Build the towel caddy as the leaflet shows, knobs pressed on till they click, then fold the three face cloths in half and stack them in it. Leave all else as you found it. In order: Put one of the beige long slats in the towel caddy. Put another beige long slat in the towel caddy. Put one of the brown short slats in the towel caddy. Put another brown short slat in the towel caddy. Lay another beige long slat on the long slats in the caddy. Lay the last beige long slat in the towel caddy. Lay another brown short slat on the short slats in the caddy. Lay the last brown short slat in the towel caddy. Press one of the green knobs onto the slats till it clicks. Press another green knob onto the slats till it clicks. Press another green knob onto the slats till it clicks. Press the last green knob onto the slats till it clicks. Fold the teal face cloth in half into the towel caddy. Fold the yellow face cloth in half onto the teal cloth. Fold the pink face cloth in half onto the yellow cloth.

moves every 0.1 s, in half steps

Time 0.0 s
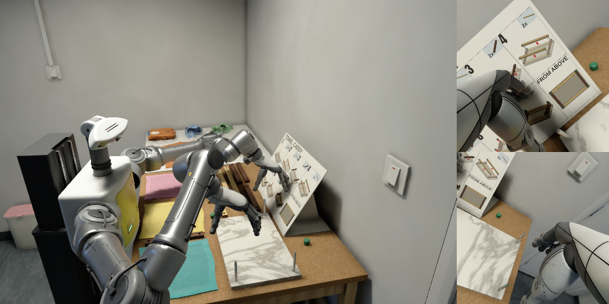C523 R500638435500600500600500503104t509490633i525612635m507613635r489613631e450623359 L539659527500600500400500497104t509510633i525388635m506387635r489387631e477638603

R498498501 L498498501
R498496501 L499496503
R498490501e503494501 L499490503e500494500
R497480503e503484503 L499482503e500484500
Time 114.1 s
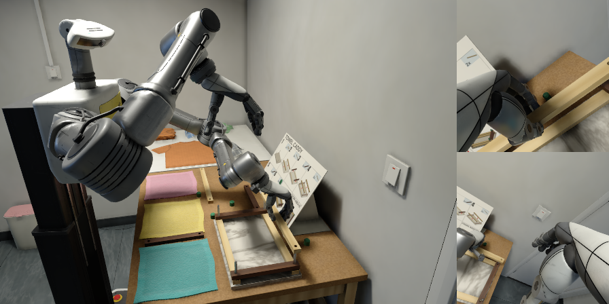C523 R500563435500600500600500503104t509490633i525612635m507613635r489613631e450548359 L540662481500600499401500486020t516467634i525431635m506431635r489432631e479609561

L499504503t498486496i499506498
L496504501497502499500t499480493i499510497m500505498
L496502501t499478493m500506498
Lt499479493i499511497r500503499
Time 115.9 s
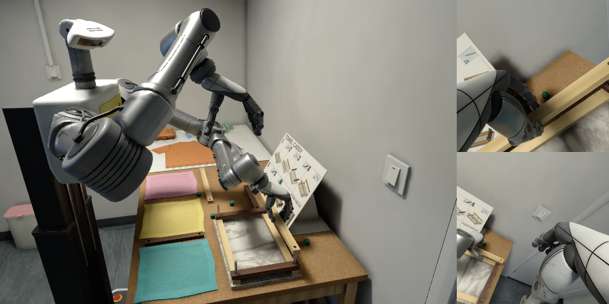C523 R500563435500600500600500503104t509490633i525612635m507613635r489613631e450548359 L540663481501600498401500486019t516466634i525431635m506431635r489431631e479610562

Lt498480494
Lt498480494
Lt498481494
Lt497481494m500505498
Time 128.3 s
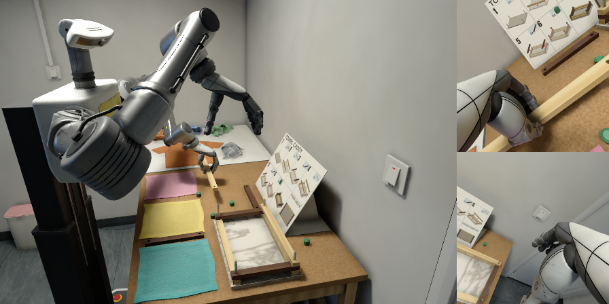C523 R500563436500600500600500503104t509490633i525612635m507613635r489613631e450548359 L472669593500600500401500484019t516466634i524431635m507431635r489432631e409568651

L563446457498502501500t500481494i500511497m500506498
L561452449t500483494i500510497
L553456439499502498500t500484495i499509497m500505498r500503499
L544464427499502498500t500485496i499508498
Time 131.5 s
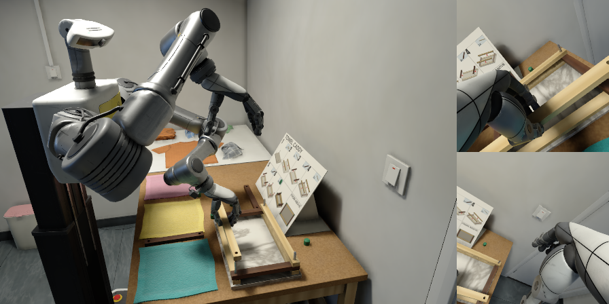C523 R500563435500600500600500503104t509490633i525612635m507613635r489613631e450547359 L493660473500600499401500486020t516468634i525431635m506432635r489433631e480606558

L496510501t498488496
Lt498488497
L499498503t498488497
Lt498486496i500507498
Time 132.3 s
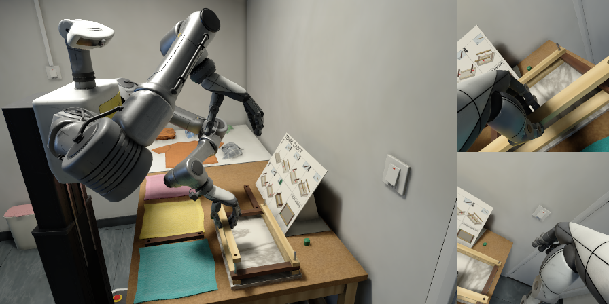C523 R500563435500600500600500503104t509490633i525612635m507613635r489613631e450548359 L493662473500600498401500486020t516467634i525431635m506432635r489433631e480606558

Lt497488497
Lt498488497
Lt497489497
Lt497491497i500504498m500502499
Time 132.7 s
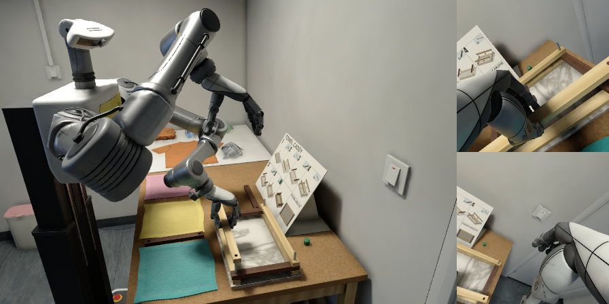C523 R500563435500600500600500503104t509490633i525612635m507613635r489613631e450548359 L493662473500600498401500486020t516468634i525431635m506432635r489433631e480606558

L499498503t497492498i500503499
L499500503t497493498r500502499
L499502503498502501500t498489497i499504499
L497502503t498485496i499506498m500503499r500503499
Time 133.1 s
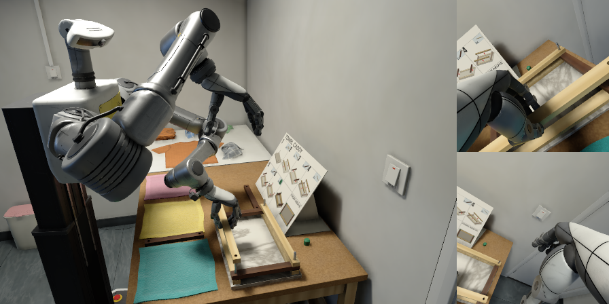C523 R500563435500600500600500503104t509490633i525612635m507613635r489613631e450548359 L493662473500600498401500487020t516468634i525431635m506432635r489433631e480607558

L497502503t498486496r500502499
Lt498485496i500507498m500504499r500503499
Lt498485496
Lt498485496
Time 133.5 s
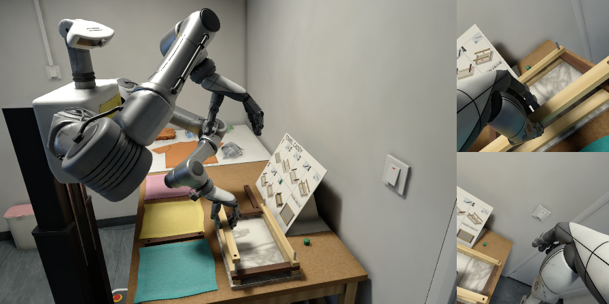C523 R500563435500600500600500503104t509490633i525612635m507613635r489613631e450548359 L493663473500600498401500487020t516467634i525431635m506432635r489433631e480607559

L499498503t498486496
Lt498488497i499506499
L499498503501500502500t497489497i499505499m500503499r500502499
L498500501t497489497
Lt497491497i499504499
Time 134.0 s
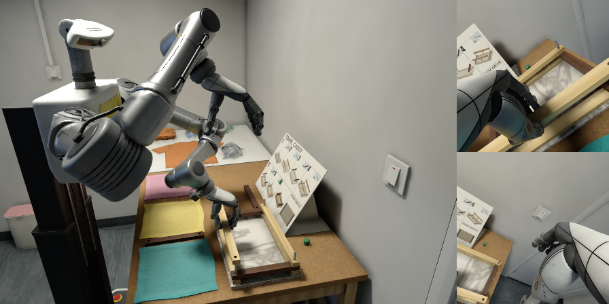C523 R500563435500600500600500503104t509490633i525612635m507613635r489613631e450548359 L493663473499600498401499487020t516468634i525431635m507432635r489433631e480607559

Lt497492498i500503499m500502499r500501499
Lt498493498r500501500
L499500503501500502500t498491498
L499502503t498490497i499504499r500501500
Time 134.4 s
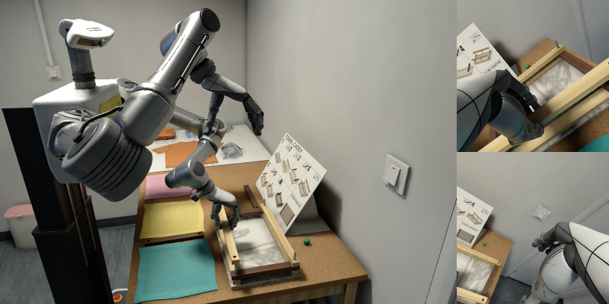C523 R500563435500600500600500503104t509490633i525612635m507613635r489613631e450548359 L493663473498600498401498487021t516468634i525431635m507431635r489432631e480607559

L499502503t498488497i499505499m500503499r500502499
L496502501t498488497
L496502501t498488496i499506498m500504499
L496504501t498488497
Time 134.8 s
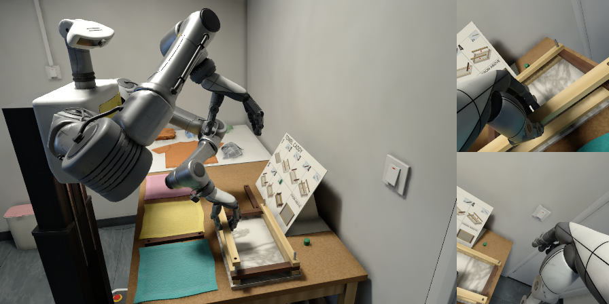C523 R500563435500600500600500503104t509490633i525612635m507613635r489613631e450548359 L493664473498600499401498487020t516467634i525431635m507431635r489432631e480607559

L499502503t498489497
L499500503t498488497
Lt498487497
Lt498488497i500506499
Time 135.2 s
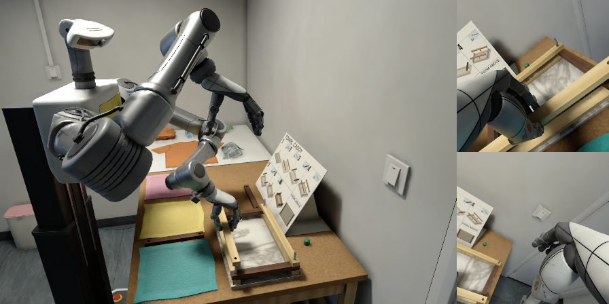C523 R500563435500600500600500503104t509490633i525612635m507613635r489613631e450548359 L493665473498600499401498487020t516467634i525431635m507432635r489432631e480608559

Lt498488497
Lt497490497i500505499r500501500
L498502501t497492498i500504499m500503499
L498506501t498494498i500503499m500502499
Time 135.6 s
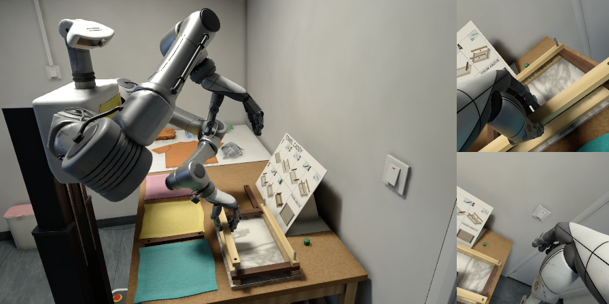C523 R500563435500600500600500503104t509490633i525612635m507613635r489613631e450548359 L493665473498600499401498487020t516468634i525431635m507432635r489432631e480608559

L496510501t498495498i500502499r500501500
L496512501t498496499m499501500
L499514503t499493498
L499516503t499489497i499505499m500503499
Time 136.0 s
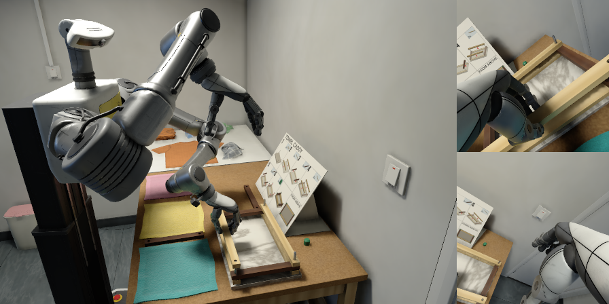C523 R500563435500600500600500503104t509490633i525612635m507613635r489613631e450548359 L493668473498600499401498487021t515468634i525431635m506431636r489432631e479609559

L499516503t500484495i499508498m500505498r500502499
L496516501t500484496e497504499
L496516501t499485496e499502498
L498516501t499485496e497504499
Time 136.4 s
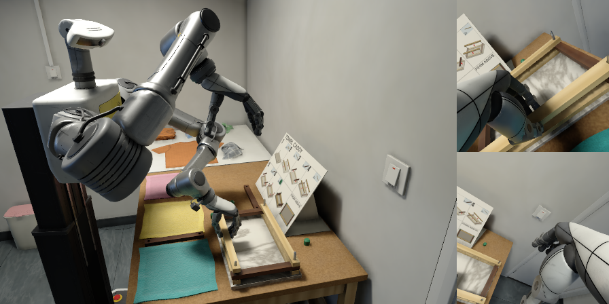C523 R500563435500600500600500503104t509490633i525612635m507613635r489613631e450547359 L493672473498600499401498487020t516467634i525431635m506431635r489432631e478611558

L499514503t499486496e497506499
L499512503t499488496i499506498e498504501
L499508503t499489497m500504499r500501500
L498504501t499490498i499505499
